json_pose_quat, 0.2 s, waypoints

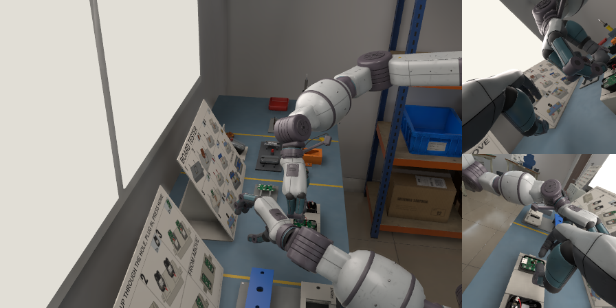R 687 39 870, -18 4 -98, 13 99 1, 5, tips 24 40 134, 26 77 136, 9 54 93. L 829 120 889, 59 -40 -70, -40 61 -69, 57, tips 21 -19 153, 30 -97 155, 5 -97 154. Base. Camera 709 1095 1660, 15 -86 -49, -99 -17 0
{"right": {"position": [0.687, 0.039, 0.870], "rotation": [0.092, -0.063, -0.994, -0.012], "gripper": 0.005, "thumb": [0.024, 0.040, 0.134], "index": [0.026, 0.077, 0.136], "middle": [0.009, 0.054, 0.093]}, "left": {"position": [0.829, 0.120, 0.889], "rotation": [0.226, -0.315, 0.867, -0.313], "gripper": 0.057, "thumb": [0.021, -0.019, 0.153], "index": [0.030, -0.097, 0.155], "middle": [0.005, -0.097, 0.154]}, "base": [0.000, 0.000, 0.000]}

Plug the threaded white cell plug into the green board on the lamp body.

{"right": {"position": [0.687, 0.039, 0.872], "rotation": [0.009, -0.066, -0.998, -0.014], "index": [0.027, 0.076, 0.136]}, "left": {"position": [0.829, 0.119, 0.889], "rotation": [0.227, -0.315, 0.867, -0.312], "middle": [0.005, -0.097, 0.155]}}
